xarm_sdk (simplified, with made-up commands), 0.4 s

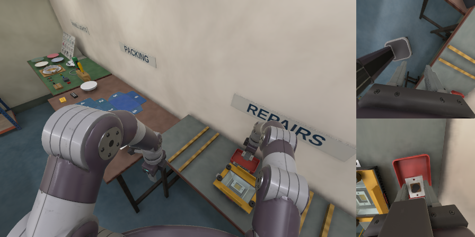R 554 -386 1048, 1 0 -100, 81 -59 1, 41. L 350 99 1202, 1 0 -100, 90 -43 1, 47. Base. Camera 26 0 1834, 72 2 -69, 3 -100 0
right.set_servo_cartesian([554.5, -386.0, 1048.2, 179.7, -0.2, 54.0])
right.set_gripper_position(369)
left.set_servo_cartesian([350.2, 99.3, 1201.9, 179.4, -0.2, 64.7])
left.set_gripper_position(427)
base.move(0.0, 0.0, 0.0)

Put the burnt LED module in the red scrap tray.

right.set_servo_cartesian([554.5, -385.8, 1034.9, 179.3, -0.2, 54.1])
right.set_gripper_position(279)
left.set_servo_cartesian([350.1, 100.0, 1201.8, 179.4, -0.1, 64.7])
base.move(-0.1, -0.2, 0.0)
